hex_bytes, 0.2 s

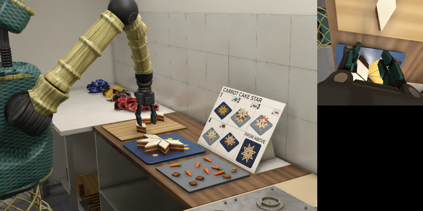R -82 577 1959, 0 100 0, 95 0 32, 58. Base. Camera 677, -1 25 97, 100 4 0

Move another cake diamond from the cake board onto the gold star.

A4B82281C7F88018F97AA800800800
